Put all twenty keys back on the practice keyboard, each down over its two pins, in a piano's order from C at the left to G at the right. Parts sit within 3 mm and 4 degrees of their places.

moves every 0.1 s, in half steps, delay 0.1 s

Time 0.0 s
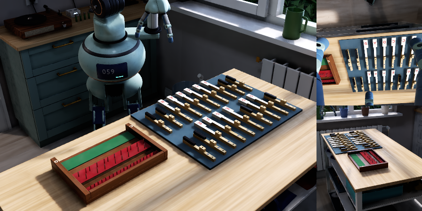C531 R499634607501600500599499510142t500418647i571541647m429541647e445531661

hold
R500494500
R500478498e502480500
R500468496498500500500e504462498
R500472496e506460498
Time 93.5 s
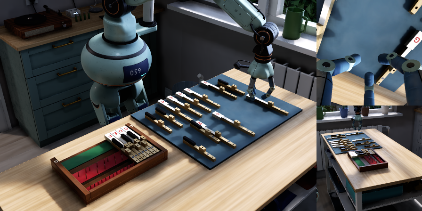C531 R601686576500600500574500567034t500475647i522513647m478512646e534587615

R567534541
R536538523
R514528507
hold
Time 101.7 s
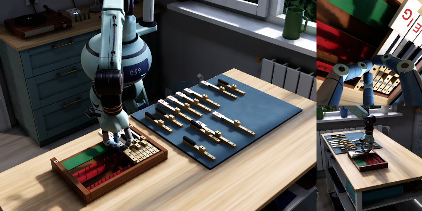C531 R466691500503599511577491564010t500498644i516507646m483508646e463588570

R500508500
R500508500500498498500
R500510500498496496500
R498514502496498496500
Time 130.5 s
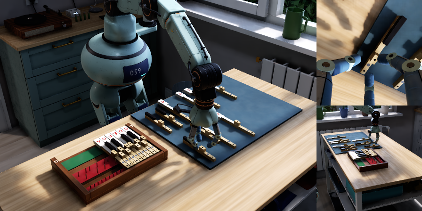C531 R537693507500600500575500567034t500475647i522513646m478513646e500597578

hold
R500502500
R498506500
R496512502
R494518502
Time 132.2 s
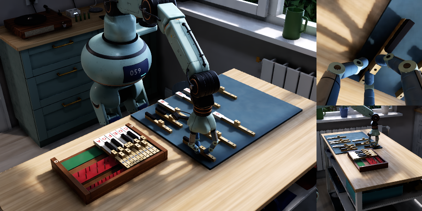C531 R535700508500600500575500567019t500491647i518510647m481511647e500600577

Rt500502500i498500500m501499500
Rt500503498i493497498m506496498
Rt500502500i495498500m505498500
Rt500501500i498499499m502500499
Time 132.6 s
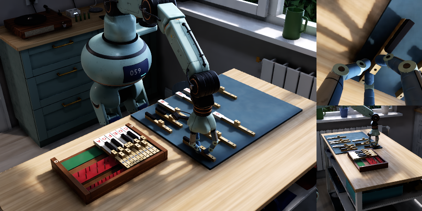C531 R535700508500600500575500567014t500495646i517509647m482509647e500600577

Rt500503499i495498498m505498498
Rt500505497i492496496m508496496
Ri492496496
hold
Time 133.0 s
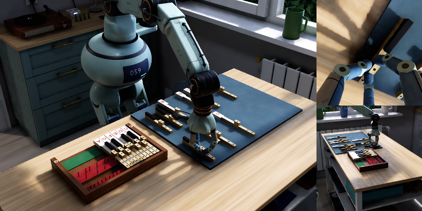C531 R535700508500600500575500567010t500498645i516508646m482508646e500600577

Rt500502499m508498497
Ri492498497
hold
hold
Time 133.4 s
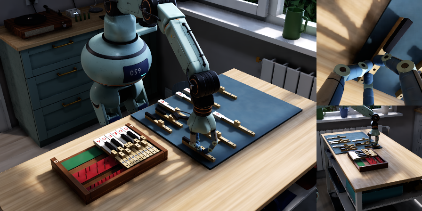C531 R535700508500600500575500567010t500498645i516507646m482508646e500600577

R500498500
R500486500
R500472500
R488450497
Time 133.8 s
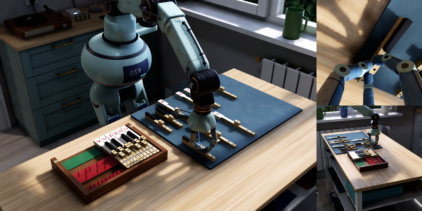C531 R536697508500600500575500567010t500498645i516507646m482508646e500598577

R473430492i492499497
R445434484
R417458478504500500500
R404480475506500498500
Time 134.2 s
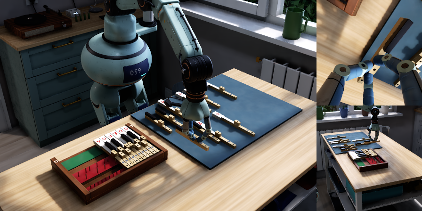C531 R527685505500600500575500567010t500498645i516508646m482508646e496589578

R398490472506500498500
R396498474506500500500
R400500474506500500500
R398500472
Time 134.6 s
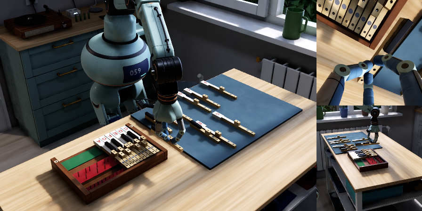C531 R505684500501600505575496566010t500498644i516508646m482508646e484587574

R400500472504502500500
R398500472506502498500m509498496
R398502472506500498500
R400504472504500500500t500501499
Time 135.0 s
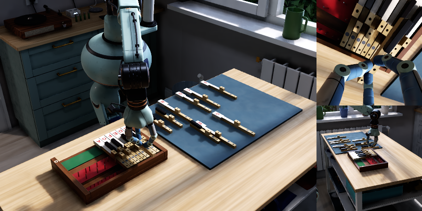C531 R479684493502600509575492566010t500498644i516508646m482508646e469593569

R406508475504500500500
R427512480
R457514489m508499497
R480512495
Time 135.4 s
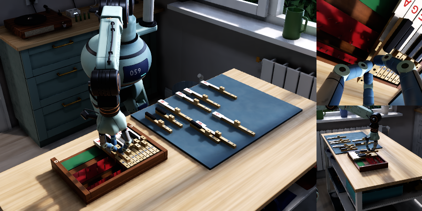C531 R464686489503599511575491566010t500498644i516508646m483508646e461601567

R492506497
hold
hold
hold
R500504500502500500500
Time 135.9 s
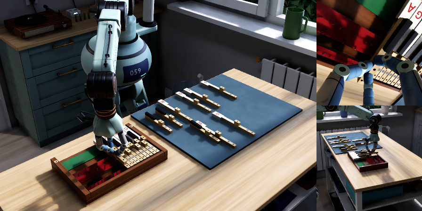C531 R463687489502599511575491566010t500498644i516508646m482508646e460603566

R498510502
R498516500
R500514500
R500514500
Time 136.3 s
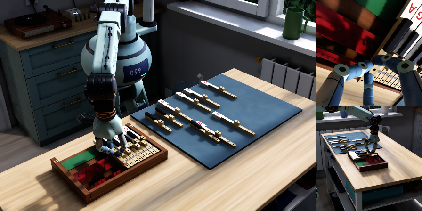C531 R462688489502599512575490566010t500498644i516508646m482508646e460606566

R500512500
R500510500
R500508500
R500508500
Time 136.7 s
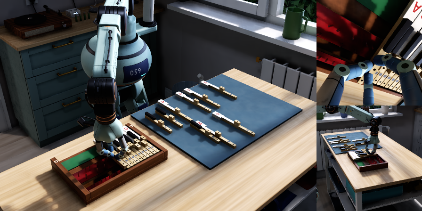C531 R462691489502599512575491566010t500498644i516508646m482508646e460608566

R500508500500498500500
R500512500498498498500
R498514502496500496500
R498512504494502494500
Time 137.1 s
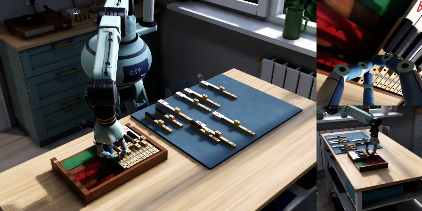C531 R462694489503599511574490566010t500498644i516508646m482508646e459607566

R500508504494502494500
R500504502496502498500
Ri492498496
hold
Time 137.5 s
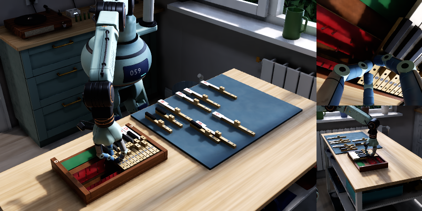C531 R462695489506600508575490565010t500498644i516508646m482508646e459603566

hold
Rt500501500i496499499m504499499
Rt500499500i500500501m501500500
Rt500498500i502501500m498501500
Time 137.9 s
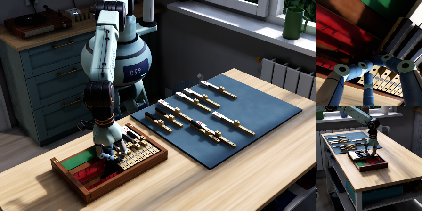C531 R462695489506600508575490565010t500498644i516507646m482508646e459603566

Rt500496500i503502500m496502500
Rt500484501i508506500m492506500
Rt500483502i508506500m492506500
Rt500485501i506506500m497503500
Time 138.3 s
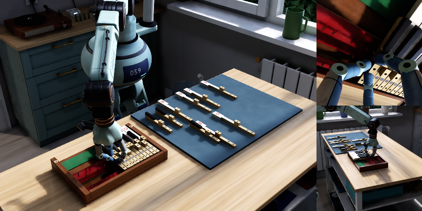C531 R462695489506600508575490565019t500493645i519509646m479510646e459603566

Rt500493501i505506501m503499500
R500498500t500497500i504506501m506498500
R500496500t500498501i504507502
R500488500t500496500i499503501m501500500
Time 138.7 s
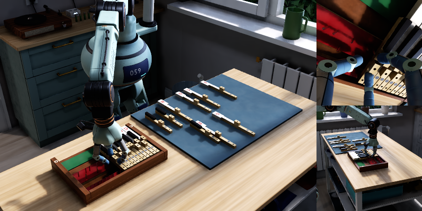C531 R462695489506600508575490566033t500478646i524512646m478512646e459603566

R500476500
R511464515t500498500i497501501
R527458540i498499500
R541464565
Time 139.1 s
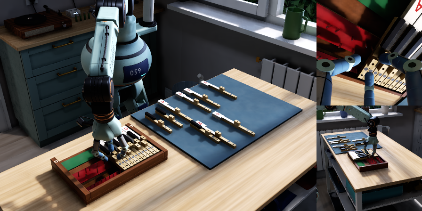C531 R463690490506600508575490566035t500475646i523514647m479512646e459598567

R550478580498500502500
R556490584i499499500
R556496588498498502500
R556500588498498502500
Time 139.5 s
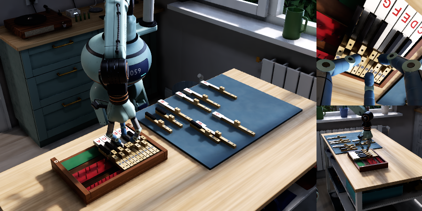C531 R475685508505600505575492566034t500475646i522513647m478512646e468572578

R556498586498500502500
R556498586500500502500
R556500586500500502500
R556500586500500502500
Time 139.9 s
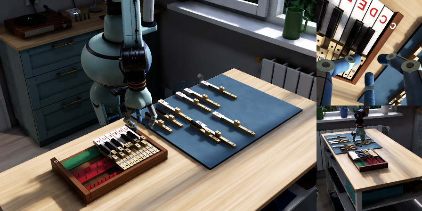C531 R486685525504600503575495566034t500475646i521513647m478512646e474562585

R556500584500500502500
R556500586500500502500
R558500589498500502500
R556500584498498502500
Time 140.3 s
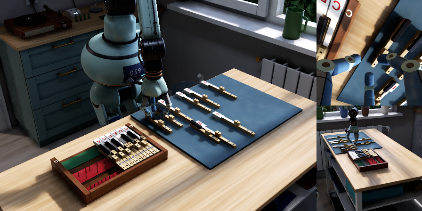C531 R500685546502600502575497566034t500475646i521513647m478512646e484552596

R554504584498498502500
R554514584498500502500
R550526576
R538534557
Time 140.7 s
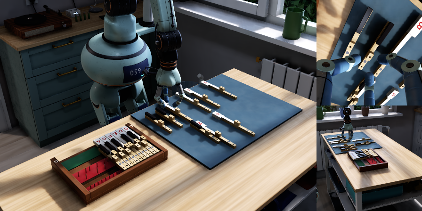C531 R510687563500600499575500566034t500475646i521513647m478512646e490549602

R520534532
R505526510
hold
hold
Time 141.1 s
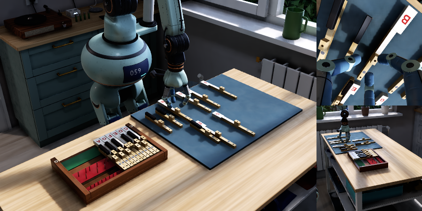C531 R516694571500600500575500566034t500475646i521513647m478512646e496553602

hold
hold
R502504500
R502510500
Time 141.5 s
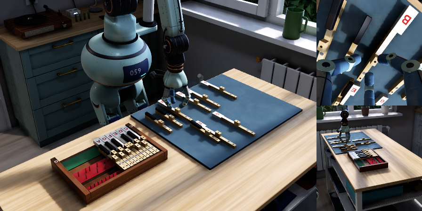C531 R516694571500600500575500566034t500475646i521513647m478512646e496553602

R502516500
R502522500t500504500i496497500m504498500
R500524500
R500522500t500505500i495497500m504498500
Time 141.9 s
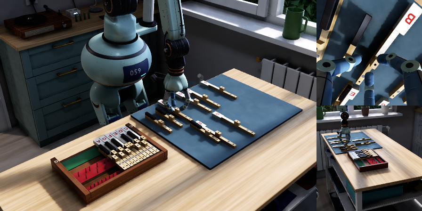C531 R516698571500600500575500566031t500477646i520512647m480512646e497555601

R500514500t500505500i495497500m504498500
R500508500t500504500i499500500m504498500
Rt500505500m499500500
Rt500505500m499501500
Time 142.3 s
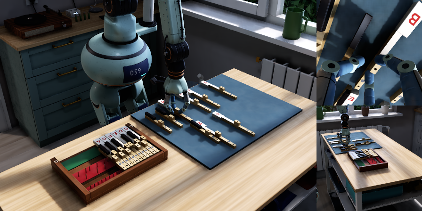C531 R516700571500600500575500566022t500483646i518510647m482510647e498558599

hold
Rt500505500
Rt500505500
hold
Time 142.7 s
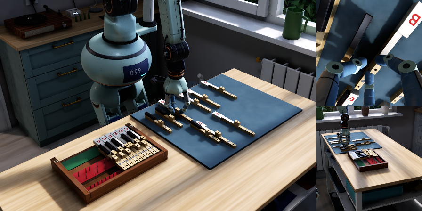C531 R516700571500600500575500566020t500488646i518510647m481511647e498558599

Rt500505500
Rt500505500
Rt500505500
Rt500501499i495497498m505497498
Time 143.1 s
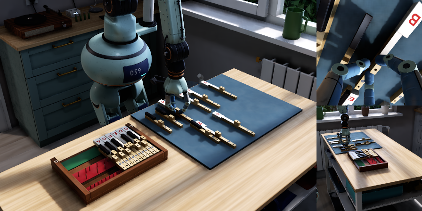C531 R516700571500600500575500566016t500494647i518510647m481511647e498558599

Rt500503497i491495496m509495496
Ri491495496m509495496
Rt500504498i490496496m509496496
Rt500502499m509497497
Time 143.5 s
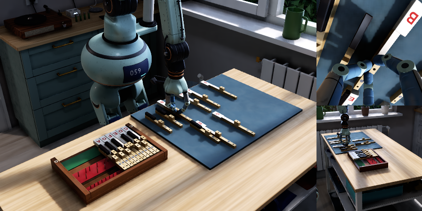C531 R516700571500600500575500566010t500497644i516507646m482507646e498558599

hold
hold
hold
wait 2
R500498500
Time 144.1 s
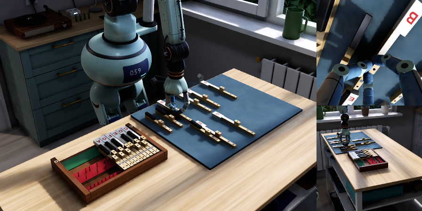C531 R516700571500600500575500566010t500498644i516507646m482507646e498558599

R500492500m510498496
R500478500
R496458496
R487436483
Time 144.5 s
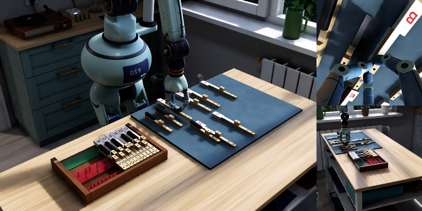C531 R516695570500600500575500566010t500498644i516506646m483507646e496554601

R473430464
R456448439504500500500
R444472422506500500500
R438488413506500500500
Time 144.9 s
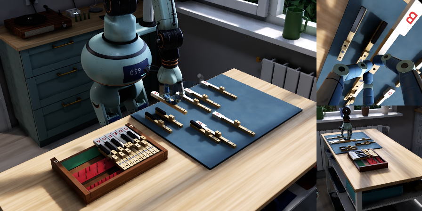C531 R507684558501600502575498566010t500498644i516506646m483507646e487549601

R436498415504500498500
R436500415504500498500
R436500415
R438500415502502500500
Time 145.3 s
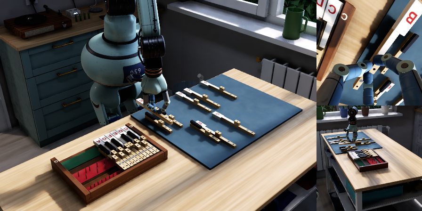C531 R493683540502600505575495566010t500498644i516506646m483507646e479555592

R436500413504502500500
R436502415
R434502413502500500500
R436500413502500498500
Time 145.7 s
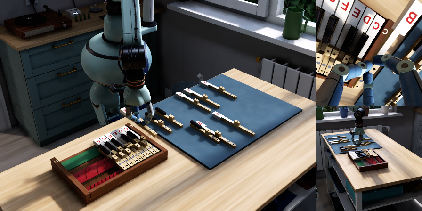C531 R479683521502600508575493566010t500498644i516506646m483507646e471565582

R436500413504500498500
R436502415
R436504415502500500500
R440506415504500498500
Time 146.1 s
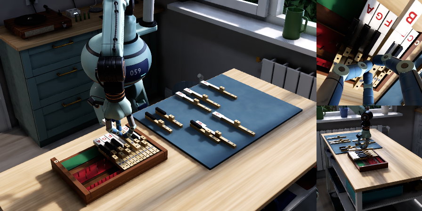C531 R466683505503599511575490566010t500498644i516506646m483507646e464577575

R449510428
R464516451
R482514475
R493508489
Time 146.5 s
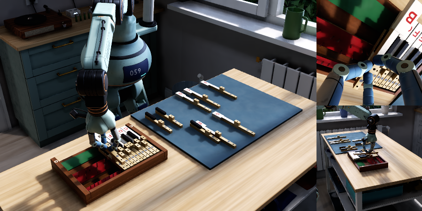C531 R456686492504599513575488565010t500498644i516506646m483507646e456600567

R498504496
Rt500501500
hold
Rm510499496
